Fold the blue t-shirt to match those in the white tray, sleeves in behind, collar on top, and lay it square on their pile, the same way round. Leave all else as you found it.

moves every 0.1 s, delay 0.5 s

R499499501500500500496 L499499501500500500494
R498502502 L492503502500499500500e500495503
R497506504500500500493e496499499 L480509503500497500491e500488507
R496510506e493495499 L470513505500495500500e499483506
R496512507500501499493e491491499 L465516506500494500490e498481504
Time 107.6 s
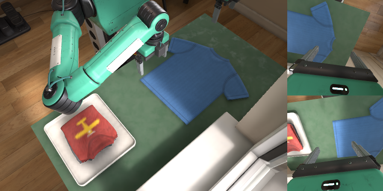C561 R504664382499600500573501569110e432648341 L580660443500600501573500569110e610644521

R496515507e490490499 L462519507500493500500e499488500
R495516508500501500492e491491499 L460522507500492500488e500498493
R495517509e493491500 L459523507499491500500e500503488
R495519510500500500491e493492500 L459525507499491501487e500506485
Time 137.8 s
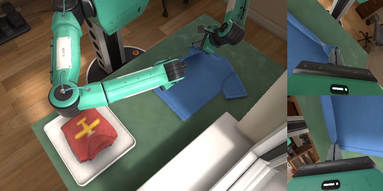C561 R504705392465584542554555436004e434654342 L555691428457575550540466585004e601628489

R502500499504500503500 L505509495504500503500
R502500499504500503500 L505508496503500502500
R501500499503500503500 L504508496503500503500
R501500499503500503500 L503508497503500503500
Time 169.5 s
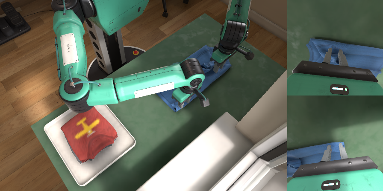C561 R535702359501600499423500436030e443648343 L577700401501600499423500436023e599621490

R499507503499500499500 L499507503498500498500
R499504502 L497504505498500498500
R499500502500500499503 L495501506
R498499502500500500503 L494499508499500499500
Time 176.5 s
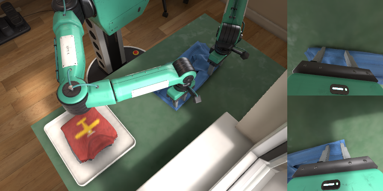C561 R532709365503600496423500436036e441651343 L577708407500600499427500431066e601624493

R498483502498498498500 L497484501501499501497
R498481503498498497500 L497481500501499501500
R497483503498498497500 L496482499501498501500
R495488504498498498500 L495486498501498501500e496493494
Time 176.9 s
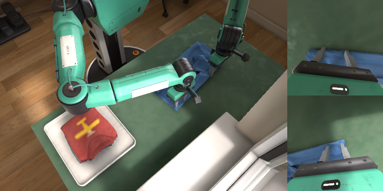C561 R532709365503600496423500436036e441651343 L578709406500600500425500434065e601624493

R492493507497498498500 L494489497501499501495
R486495511497498497500 L491491494502499502500
R481496515497498497497 L488493490502499502496
R476497519497498497500 L483494485502499502500
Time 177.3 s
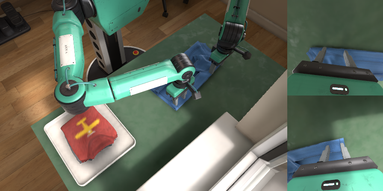C561 R532703365506600494425501434036e439648342 L577703406499600501426500432060e601622493

R472498522498499498500e483497498 L479494481502499502495e489501474
R470498523498499498500 L475495477502499502500e486501470
R471498523497498498500 L473496475502499502496e484502468
R474499521497498497500 L472496474502499502500e483504468
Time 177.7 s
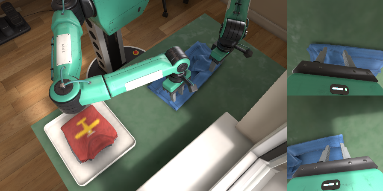C561 R527700369510599490427501432036e434647342 L574699404496600504428500431050e599620489

R478499518498499497500 L472496474501499502495e481504467
R485499512498499498500 L472497474501499502500e480505468
R491499507498499499500 L473497475502499502496e479507469
R495500504 L476498477502499502500e480508472
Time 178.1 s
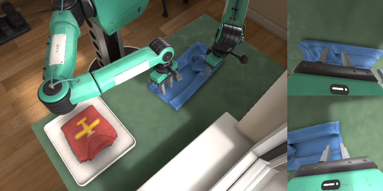C561 R516699378514598486429500430033e426646341 L565697395493600507429500430041e593620477

R497500502 L478499479501499502500e482508476
R498500502 L480499482e483507478
R498501502 L482500485500500501500e484506481
R498502502 L484502487
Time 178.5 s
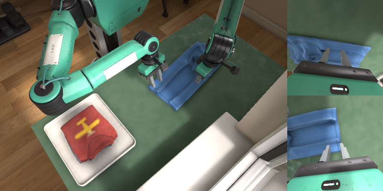C561 R508699385519597482430500428033e422646341 L553695384490599510430500429032e584622464

R499502501 L485504487
R499502501 L486506487
R499503501 L486507487
R499503502 L487508488
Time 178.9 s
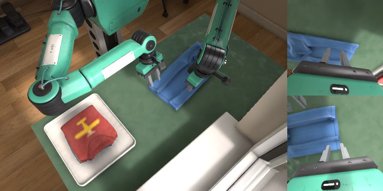C561 R506700385519597482430500428033e421646340 L543695375488599512431500428033e576624455

R499503502 L487509490e485508485
R499504501 L488510491
R499504501 L489509492
R500502501 L494506495
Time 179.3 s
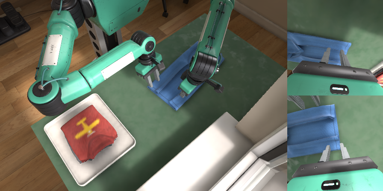C561 R506701385519597482430500428033e421647340 L537698369488598512431500428033e570627449

hold
hold
R500499502
hold
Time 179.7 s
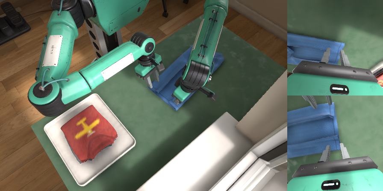C561 R505703385519597482430500428033e421648340 L531702364488599512431500428033e565630445

hold
hold
R500499502
hold
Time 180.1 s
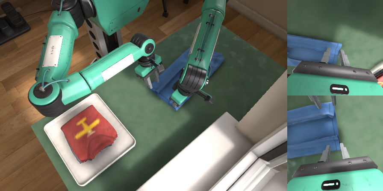C561 R505703385519597482430500428033e421648340 L530703363488599512431500428033e565631444

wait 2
R501501502 L500501502
R502503502 L500504503
R503505503 L501508504
R503505504499499500500 L502510505
R503504504 L501510505
R502502504 L501508505
R501501503 L501506504
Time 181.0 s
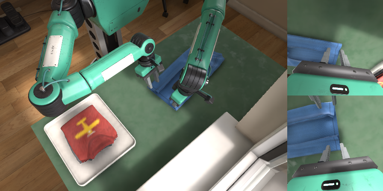C561 R506704386519597482430500428033e422648340 L530704363488599512431500428033e565631444

R500501502 L500504503
L499503502
R500500501 L500503502501500500500
hold
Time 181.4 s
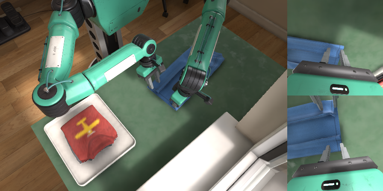C561 R507706387519596482431500428033e424650341 L530708364488599512431500428033e566634445

R501501500
L500502502
R500500501
R500500502500500500495 L500502502500500500496
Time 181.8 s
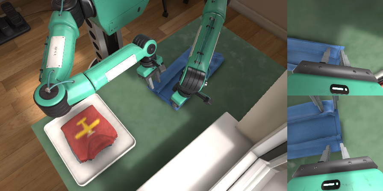C561 R507707387519596482431500428033e424650341 L531710365488599511431500428033e567634445

R501500502 L501501503
R502500502500500500496 L501501503500500500495
R502500502 L502502504
R502500503500500500496 L502502504500500500496
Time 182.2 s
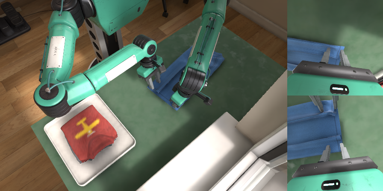C561 R507707387519597482431500428033e424650341 L531710365487598512431500428033e567635445

R502500503
R502501503500500500496 L501501503501500500495
R502501502 L502502504
R502500502500500500496 L502502504500500500496
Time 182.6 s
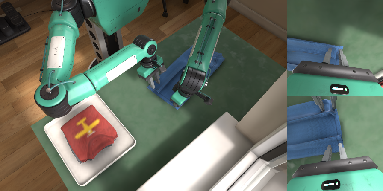C561 R508708387519597482431500428024e425651341 L531710365487599512431500428024e568634446

R502499503 L502502504
R502500503500500500494 L502502504500500499493
R502501502500500500494 L502501504501500499494
R501501502500500500495 L502502503501500500500
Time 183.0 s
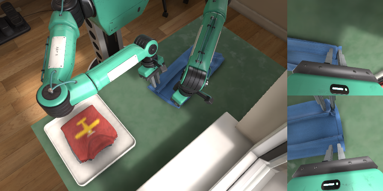C561 R508708388519597482431500428016e426651341 L532710366487598512431500428016e568634446

hold
hold
R501500501
hold
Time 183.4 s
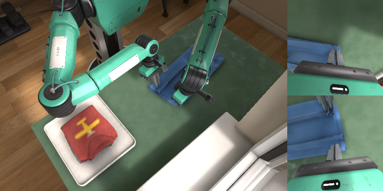C561 R509709389519597482431500428002e427651341 L532710367488599511431500428005e569634447

hold
R500500501
hold
hold
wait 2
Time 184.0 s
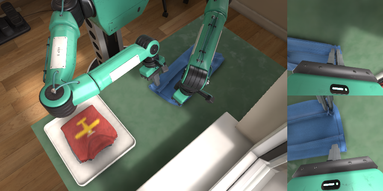C561 R510709389519597482431500428000e427652341 L533710367487598512431500428006e569634447

R500499501500500500514
R500496501500500500509
R500493501500500500524
R498492499
R495494497499500500510
R494498496
R495501497
R498504499
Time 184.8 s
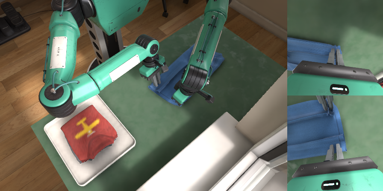C561 R510708389519597482431500428022e427651341 L533710367487598512431500428006e569634447

R500505500
R500505500
R500504501
R500502501
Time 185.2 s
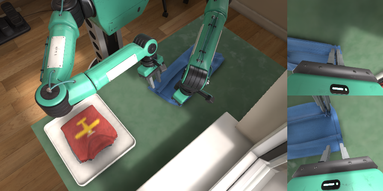C561 R507707387519596482431500428032e424650341 L533710367487598512431500428006e569634447

hold
hold
R500501501
R500501501501501500500
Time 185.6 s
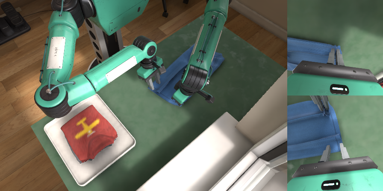C561 R507709387519596482431500428032e424652341 L533710367487598512431500428006e569634447

hold
R500502501
hold
hold
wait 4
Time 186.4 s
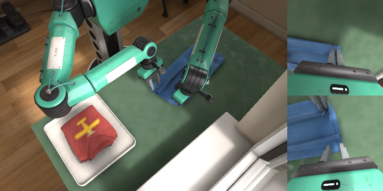C561 R507709387519597482431500428032e424652341 L533710367487598512431500428006e569634447

R500502501500500500496
R501502502
R502502503500500500496
R502502503
R502501503501500500495
R502502503
R502502503500500500496
R502502503
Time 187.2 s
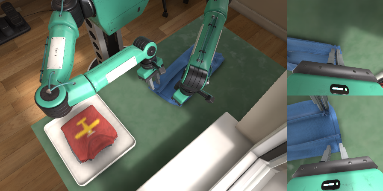C561 R508709387519596482431500428025e424652341 L533710367487598512431500428006e569634447

R502502503500500500495
R502502503
R502501503500500500494
R502502503500500501494
